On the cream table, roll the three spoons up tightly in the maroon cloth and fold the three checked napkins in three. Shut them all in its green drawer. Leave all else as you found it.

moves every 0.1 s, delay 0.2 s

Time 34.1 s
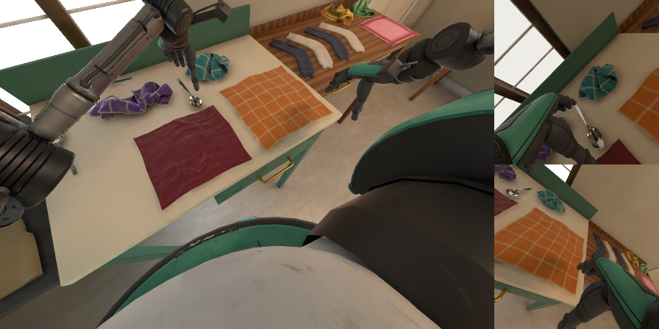C564 R569581343500600500461500592096t515488623i521606624m504606625r487607622l472604602e596472266 L458580366500600500540500408096t515512623i521394624m504394625r487393622l472396602e419550275 E477558

hold
B503497505
B511491519
B521484536
B529478548
B532476551
L500502503 B529478546
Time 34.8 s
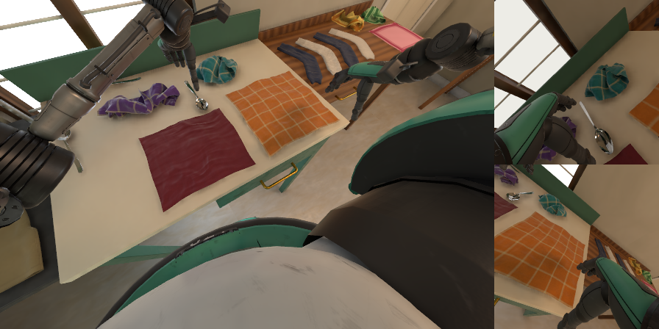C563 R569580343500600500461500592096t515488623i521606624m504606625r487607622l472604602e596472264 L458579366500600500540500408096t515512623i521394624m504394625r487393622l472396602e420550276 E477558

B519485533
B508494515
hold
hold
hold
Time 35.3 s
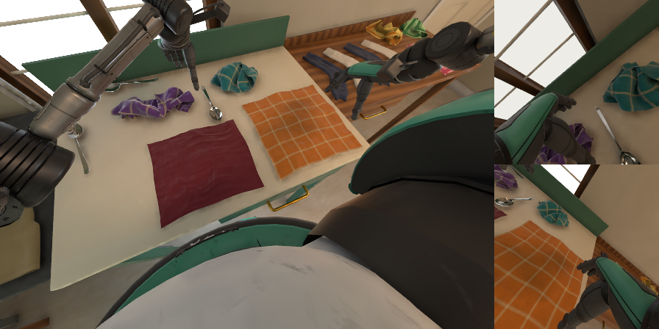C564 R568581342500600499461501592096t515488623i521606624m504606625r487607622l472604602e596471264 L458581365500600499539499408096t515512623i521394624m504394625r487393622l472396602e419550273 E477558

hold
hold
hold
hold
hold
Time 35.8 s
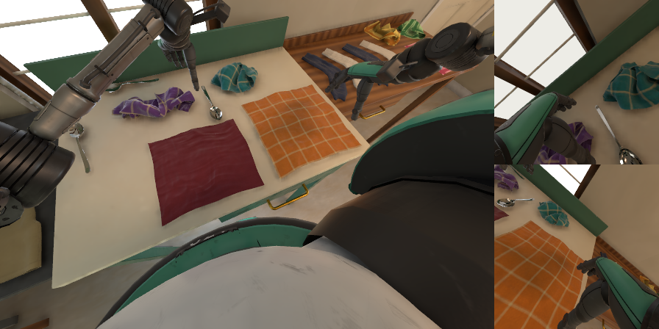C564 R569581342500600499461501592096t515488623i521606624m504606625r487607622l472604602e596472265 L458580365500600499539499408096t515512623i521394624m504394625r487393622l472396602e419550274 E477558

hold
hold
E510496
E535485
E565472
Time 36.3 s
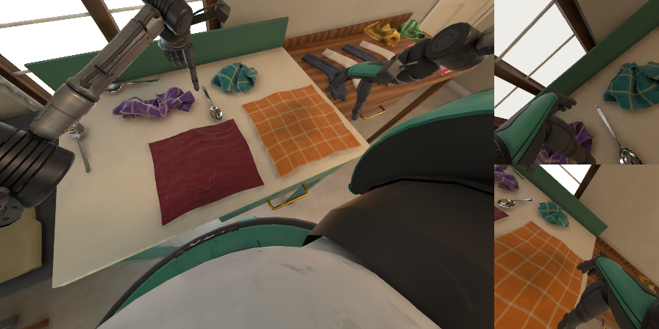C564 R569581342500600500461500592096t515488623i521606624m504606625r487607622l472604602e596472266 L458580366500600499539500408096t515512623i521394624m504394625r487393622l472396602e419550274 E477558

E586463
E584463
E561474
hold
hold
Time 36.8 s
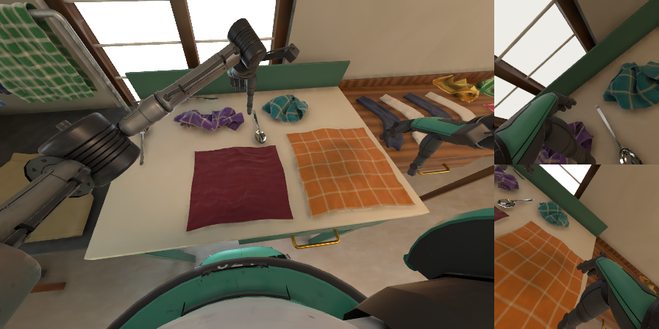C556 R600583310500600500493500600096t515488623i521606624m504606625r487607622l472604602e602474229 L503582368500600500508500400096t515512623i521394624m504394625r487393622l472396602e437552294 E496550

hold
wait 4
Lr500501500
Li501500500m501500500r500518501l500505503
Li502500500r501547490l503533506
Li502500500m502500500r502563461l507560489
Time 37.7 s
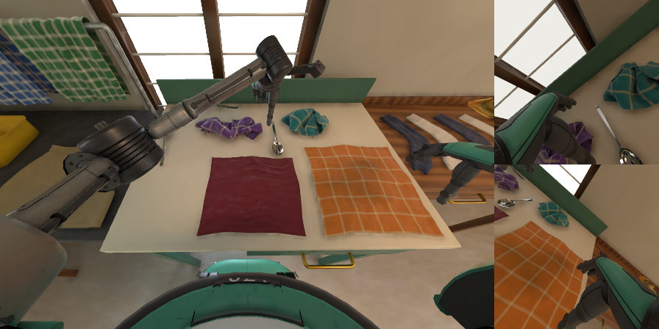C554 R606583301500600500501500600096t515488623i521606624m504606625r487607622l472604602e601474220 L514583367500600500500500400096t515512623i521394624m504394625r487393622l472396602e442553298 E500548

Lr502544450l507557460
Lr501518457l502530455
Ll500505471
Lr501500493l500499489
L499499500t500499500i501501500m500501500l501500496
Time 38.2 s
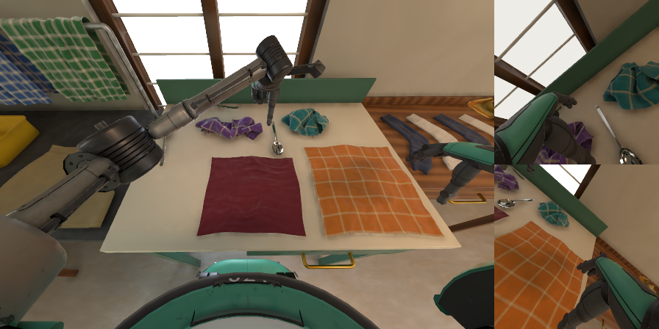C554 R606583301500600500501500600096t515488623i521606624m504606625r487607622l472604602e601474220 L514583367500600500500500400096t515512623i523394624m506394625r490459574l478462572e442553298 E500548

L492499498500504500500r500500499l501500498
L483498497500508500500t500498501i500502501m500502500l501500498
L476498496500510500500t500498501m500502500
L473497495500512500500t500496501i500504501m500502500
L470497495500513500500t500495501i500502500m500501500
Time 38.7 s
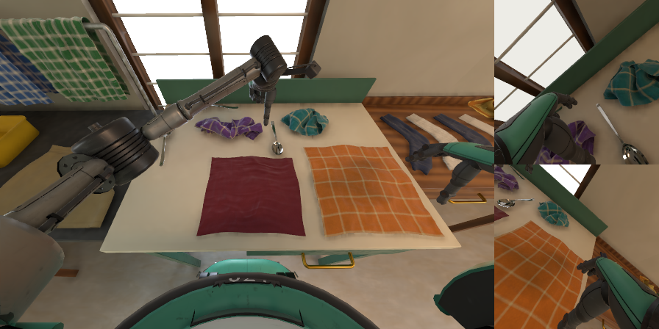C554 R606583301500600500501500600096t515488623i521606624m504606625r487607622l472604602e601474220 L511582366499600500494500400096t515511623i524395624m506395625r490460566l479461560e438554298 E500548

L468497495500514500500t500489502i500504501m500504500r500500499l500499499
L465498494500516500500t500497500i500502500m500504500r501500500l500499500
L463498494500517500500t500493502i500505501m500505501r500500499l500500499
L460498495500517500500t500505499i500500499m500502500r500500501l500500501
L459499495499518499500t500501499i500503499m500505500e462497483
